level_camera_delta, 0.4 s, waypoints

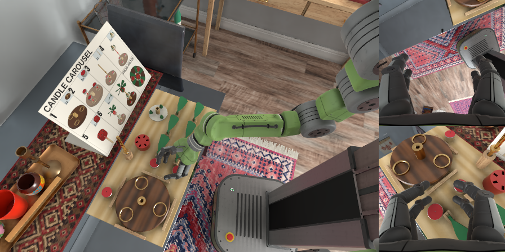R -53 832 239, -62 71 -34, -48 0 88, 45, tips 18 -30 147, 18 31 146, -18 31 146, -18 -30 146. L -27 693 -109, -2 100 1, 70 1 71, 126, tips 18 74 147, 18 -74 147, -18 -74 147, -18 74 147. Base. Camera 894, 3 90 44, 100 -4 0

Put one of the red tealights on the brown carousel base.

R516488498499471499500t500500500i500500500m500500500r500500500 L500500500 B500500500
